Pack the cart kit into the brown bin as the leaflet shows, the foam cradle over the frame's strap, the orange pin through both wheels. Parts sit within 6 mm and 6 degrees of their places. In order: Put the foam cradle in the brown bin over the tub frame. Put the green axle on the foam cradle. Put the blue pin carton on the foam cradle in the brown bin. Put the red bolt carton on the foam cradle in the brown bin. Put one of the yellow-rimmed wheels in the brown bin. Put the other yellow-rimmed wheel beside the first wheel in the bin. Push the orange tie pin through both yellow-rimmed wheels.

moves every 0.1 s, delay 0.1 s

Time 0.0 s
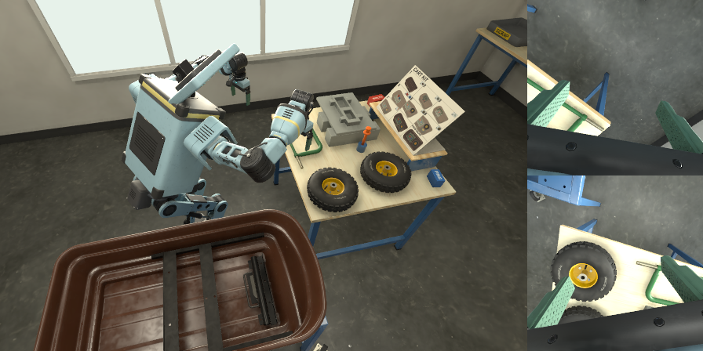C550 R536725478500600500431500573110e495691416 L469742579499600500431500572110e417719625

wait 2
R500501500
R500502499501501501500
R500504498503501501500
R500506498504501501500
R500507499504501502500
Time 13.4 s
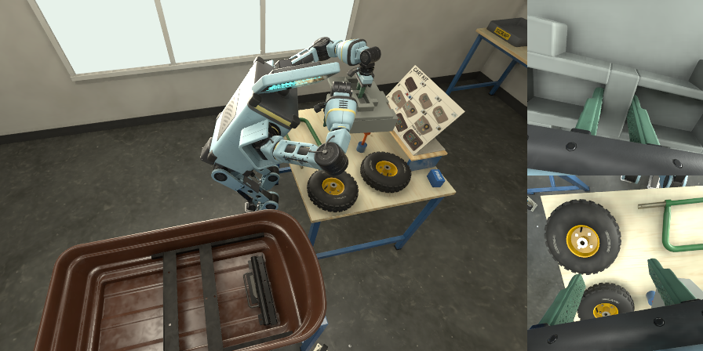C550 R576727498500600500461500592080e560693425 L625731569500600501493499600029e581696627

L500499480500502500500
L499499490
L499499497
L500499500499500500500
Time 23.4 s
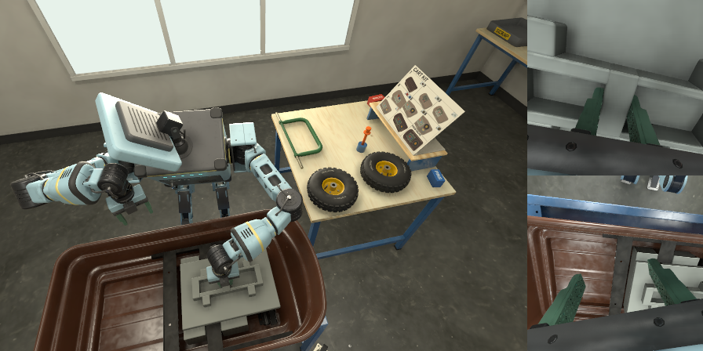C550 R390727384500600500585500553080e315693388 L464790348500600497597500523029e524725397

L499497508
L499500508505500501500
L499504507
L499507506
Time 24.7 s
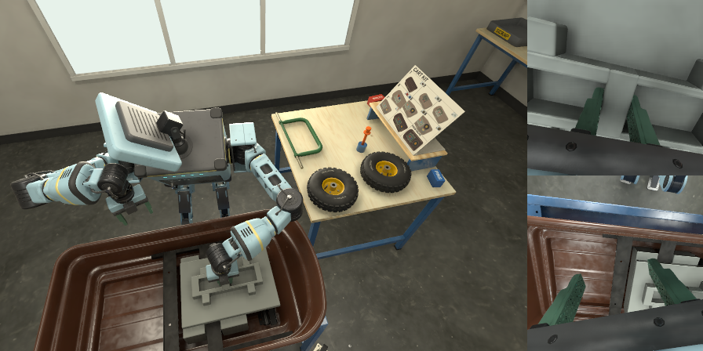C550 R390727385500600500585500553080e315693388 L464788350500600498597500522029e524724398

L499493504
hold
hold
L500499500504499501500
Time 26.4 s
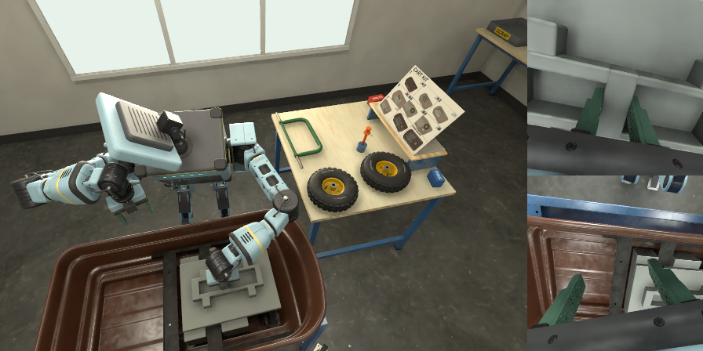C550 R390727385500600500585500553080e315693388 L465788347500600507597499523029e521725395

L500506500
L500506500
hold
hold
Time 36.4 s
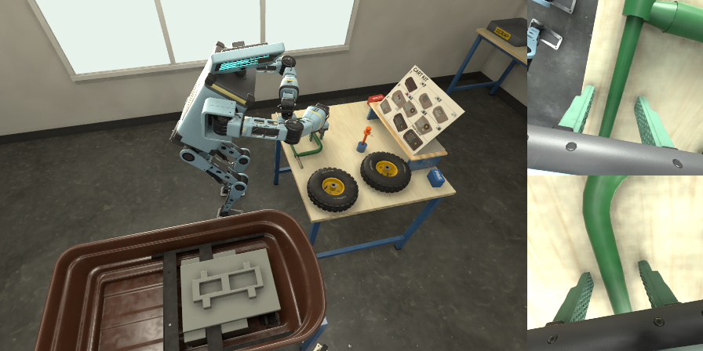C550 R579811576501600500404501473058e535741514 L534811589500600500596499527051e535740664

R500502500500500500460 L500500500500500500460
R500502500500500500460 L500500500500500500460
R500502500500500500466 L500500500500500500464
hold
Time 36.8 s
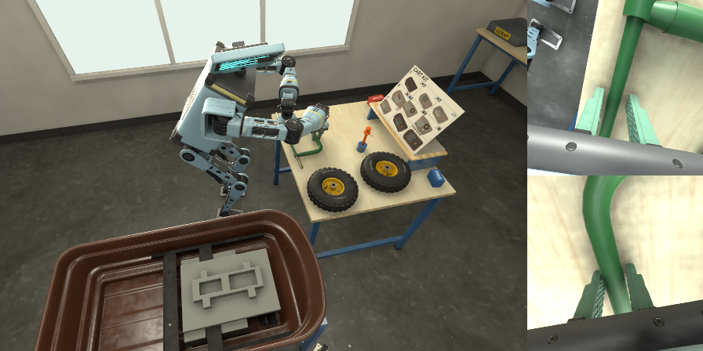C550 R579811576501600500404501474024e535741514 L533811589500600500596500526016e535740664

L502500500
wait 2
R499492500 L502490500
R499481500 L502479500
R500468501 L502468500
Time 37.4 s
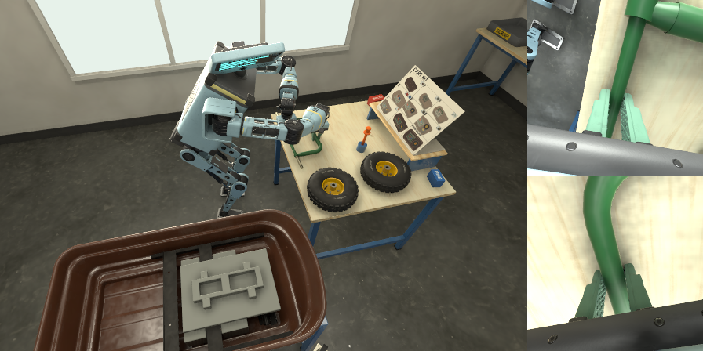C550 R579811576500600500403500474024e535740514 L533811589500600500597500526015e535740664

R499462501 L501463500
R500456500 L501457500e501475505
R500453500500499500500 L501454500e501472503
R500450497 L501452497e501472501
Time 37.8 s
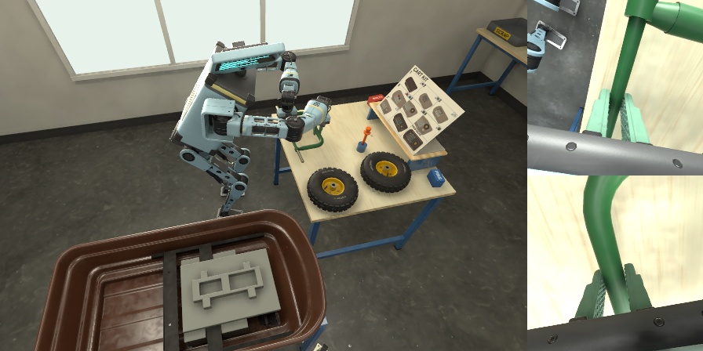C550 R580794576500600500403500474024e536730512 L534794589500600500596500526015e535729665

R500452494 L501452495e501474497
R501458491500502500500 L503458497500503499500e500478498
R500467489500505501500 L504467500500506500500e499483501
R501471488500506501500 L505471500500507500500e499485499
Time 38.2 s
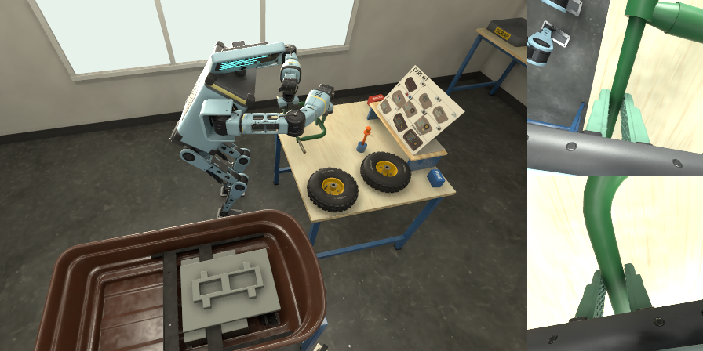C550 R580776573501600499403500477024e536722509 L535776587500600500597500523015e536720664

R502471486501506500500 L506471498500507499500e499484499
R501471484501506500500 L506472496500507499500
R501471483500506500500e497483489 L506472495499507500500
R501472484500506500500e497484489 L506472495499507500500
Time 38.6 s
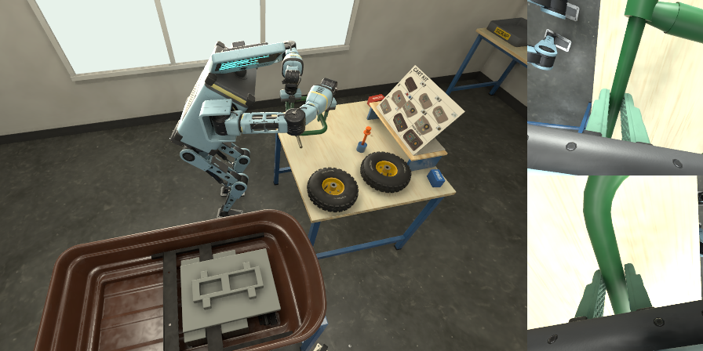C550 R581765567500600500401500488024e534716504 L537764586500600500599500512015e535714662

R502472484501506500500e497486491 L507473496500507500500
R501473484501506500500e497486491 L506474495500507500500
R501474485500506500500 L506475495499506500500
R501479488500504500500 L505480496499504500500
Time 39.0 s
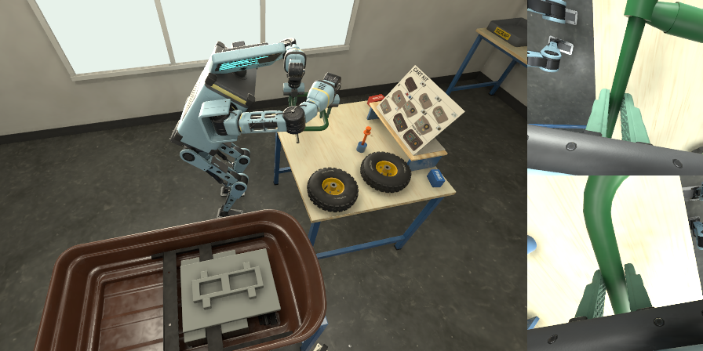C550 R581754560500600499400500499024e533710500 L541753584499600500600501501015e535709659

R501486492501502500500 L503487498500503500500
R501492496501501500500 L501492499
hold
hold
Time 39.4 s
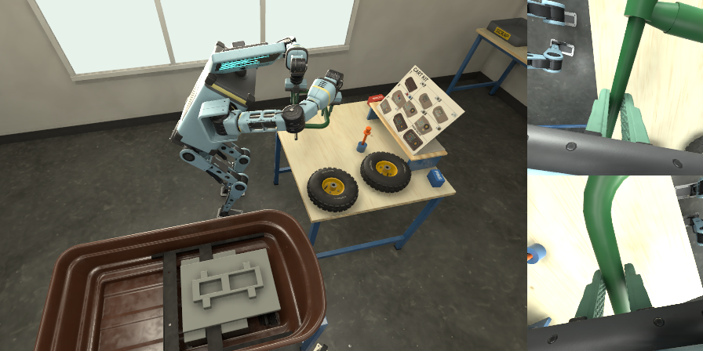C550 R582749557499600500400499503024e533709499 L542749583499600500600501497015e535707658

L499499501
hold
B502498496
B505495489
B508491480
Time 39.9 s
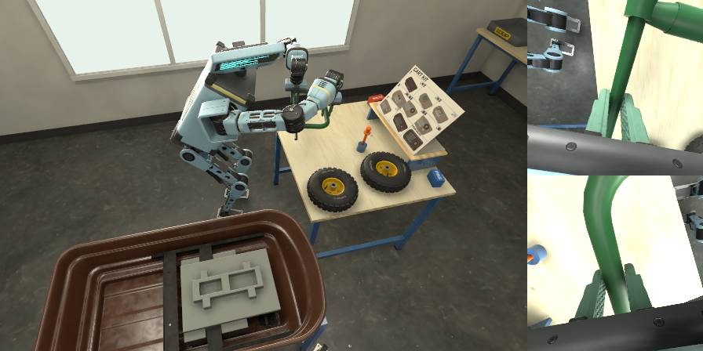C550 R582749554499600500400499505024e532709497 L543749581499600500600501496015e537708656

B512487472
B515483465
B518479458
B521476451
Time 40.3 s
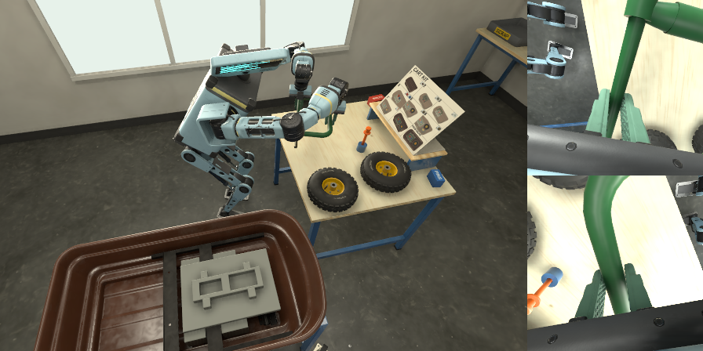C550 R585749532499600500401499515024e529709480 L549749562499600500599501485015e551708637

B523474445
B525471439
B527468434
B529466430
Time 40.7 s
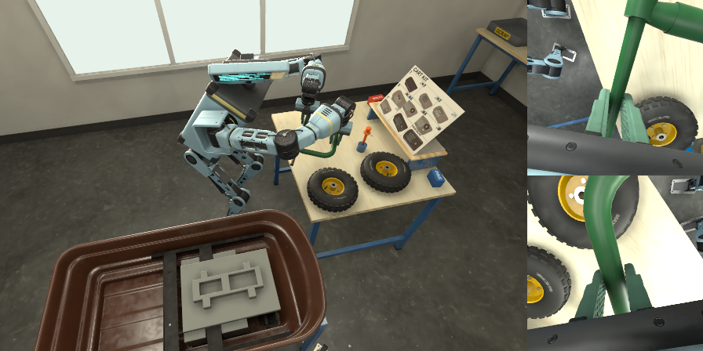C550 R584749492499600500405499533024e520709451 L554749529499600500595501468015e569708602

B530463425
B531462422
B532461419
B533460418
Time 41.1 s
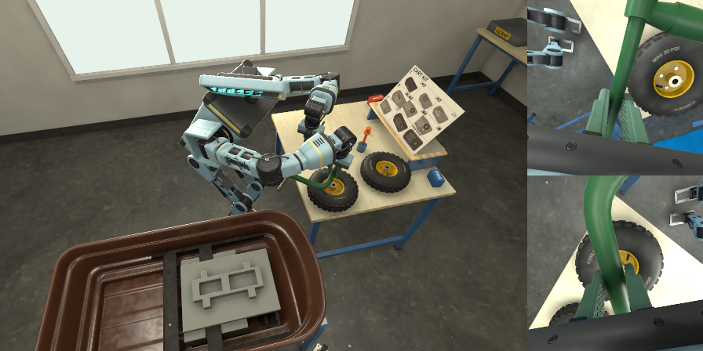C550 R572749442499600500416499554024e500709417 L552749484499600501584501446015e584708553

B533459418
B533459417
B533460418
B532461420
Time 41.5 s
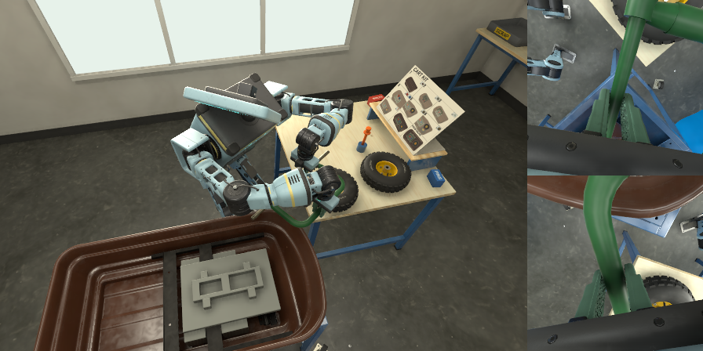C550 R547750393499600500432499573024e471709387 L538749439500600501568501427015e586708498

B532462422
B530464425
B529466429
B527468434
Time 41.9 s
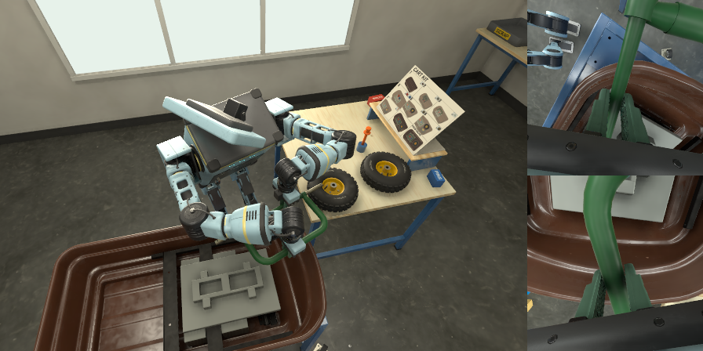C550 R514750355499600501450499587024e439709367 L515749402500600501550501413015e576708448

B525471440
B522474445
B520476451
B518480458
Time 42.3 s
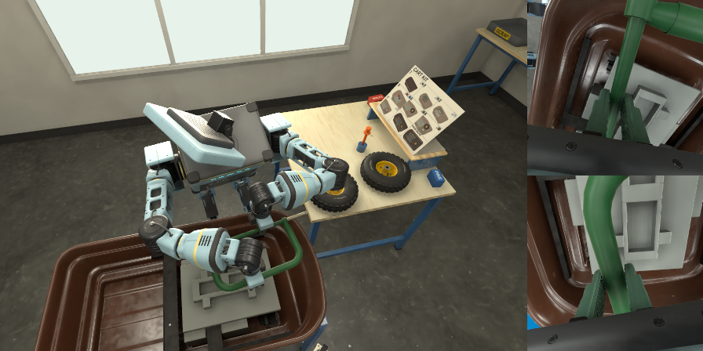C550 R484750333500600501466499594024e412709357 L494749379500600501535501406015e561708414

B515484465
R501497501 B512487472
B508491480
B505495489
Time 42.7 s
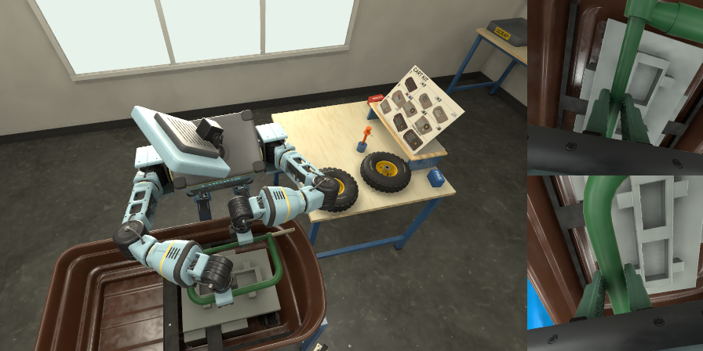C550 R468750323500600501474499597024e398709354 L481749369500600501526501403015e551708397

hold
hold
hold
hold
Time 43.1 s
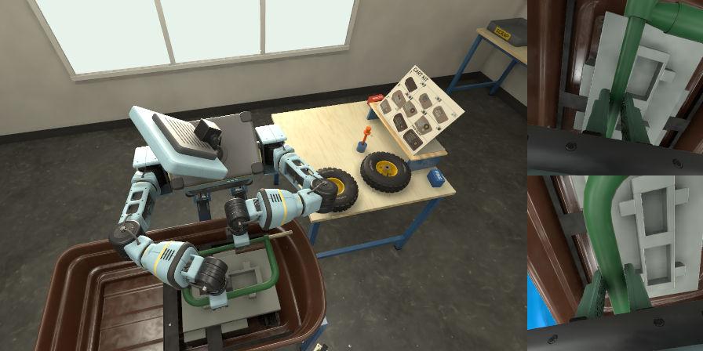C550 R467749323500600501475499597024e397709353 L481749368500600501526501403015e551708396

hold
hold
hold
R497507501500500500500 L498508501500500500500
R493518502500501500500 L495519501500501500500
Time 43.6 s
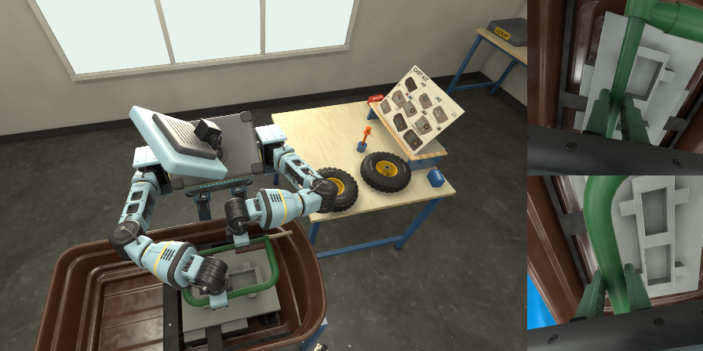C550 R467750323500600500475499597024e396709353 L480749368500600501526501403015e550708396

R490528501 L492528501
R490533501500501500500 L491533500500501500500
R491534502500502500500 L493534501500501500500
R493534502e490515498 L495534501500501500500e498516497
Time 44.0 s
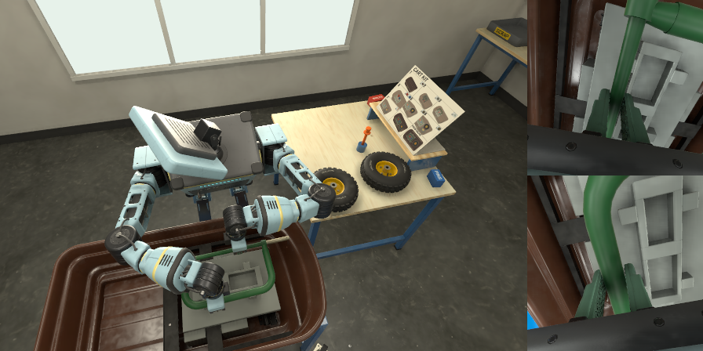C550 R462763323500600500477500597024e390718352 L477763368500600501524501403015e549717393

R495531501e493513499 L496531500e497515497
R496528501e496514499 L497529501e499516498
R498521501e498511499 L498522500e499512499
R499514501e500507500 L499514500e500507499
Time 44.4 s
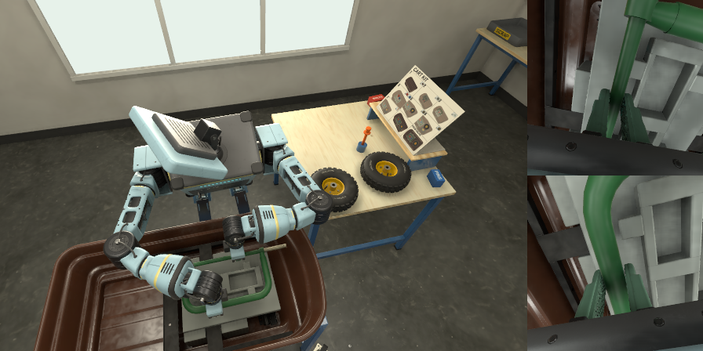C550 R460778323500600501478499597024e388724351 L475777368500600501523501403015e548723393

R500505501e501502500 L500506500e501503500
Re500500500
hold
R500497501
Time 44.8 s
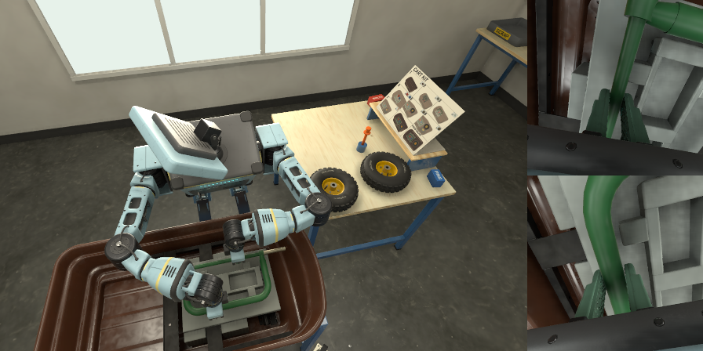C550 R460781323500600501478499597024e388725351 L475780368500600501523501403015e548724392

R500498501 L500498500
R501503502 L501504501
R501509502 L501510501
R501512502 L501512501
R501511501 L501511501
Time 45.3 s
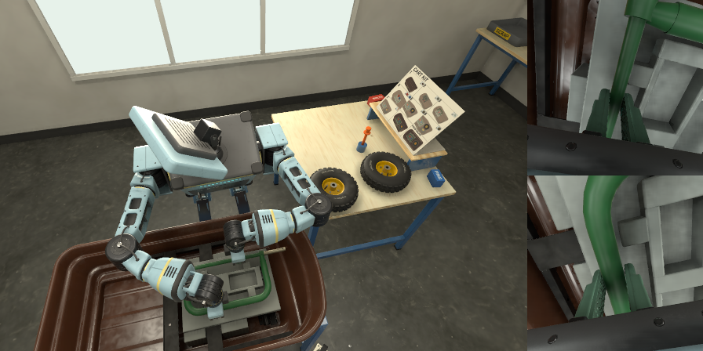C550 R461784323500600500478499597024e388727351 L476783369500600501523501403015e549727393

R500511501 L500511500
R499510501 L500511500
R499510501 L500510500
R500508501 L500508500
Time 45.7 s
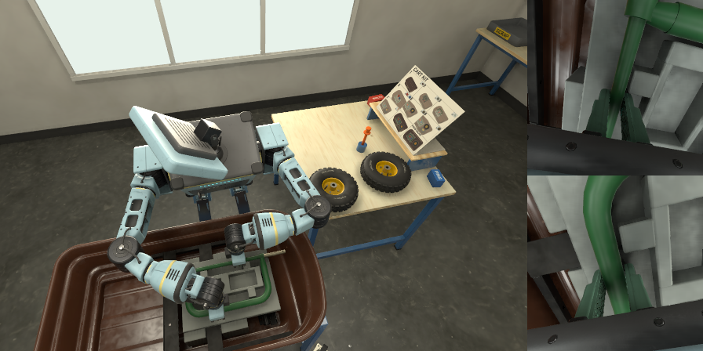C550 R461790324500600501478499597024e388730351 L476789369500600501522501403015e549730393

R500503501500500500500 L500504500
R500501501
hold
hold
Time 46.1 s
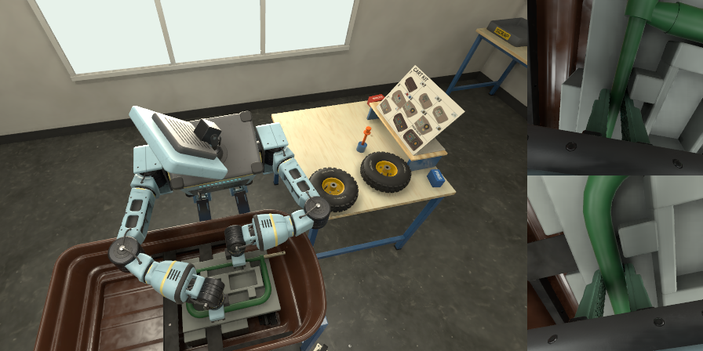C550 R461791323500600499478501597024e388730351 L476791369500600500522500403015e549731393

R500503501501500501520 L500501500501500500517
hold
hold
hold
R500497499e500494500 L500493500
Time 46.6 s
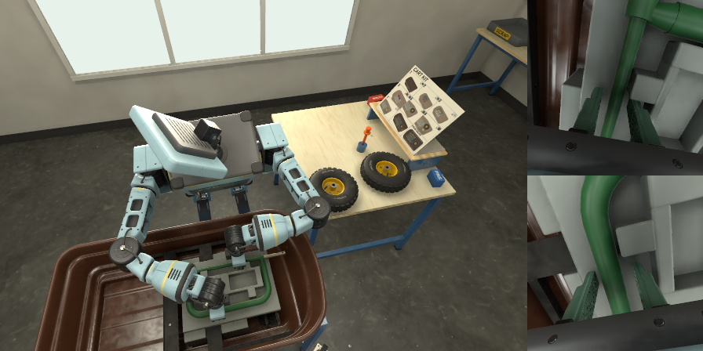C550 R461791324499600500478500597044e389730351 L476791369500600501522501403032e548731393

R500485499 L500481500
R498471500 L503469501e505480502
R494462502 L507462503e508476504
R488463504500503500540 L514463506500496500540e514480508
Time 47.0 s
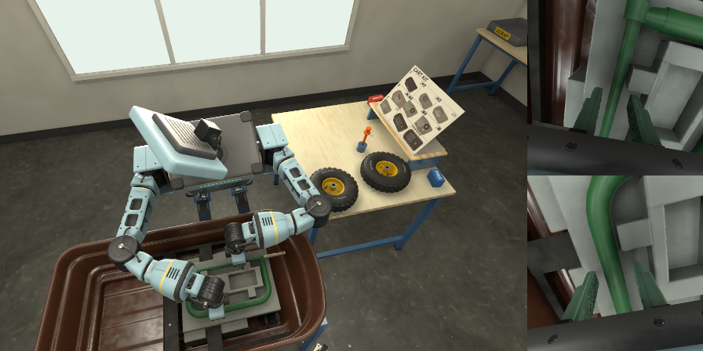C550 R460783324499600500478500597044e387724351 L477781369500600501523501403032e550724393

R481470507500509500540 L520471509500490500540e519483512
R474476509500514500538 L528478511500485500534
R467482512501516500500 L534484514500483500500
R462486514501517500500 L538488516500482500500
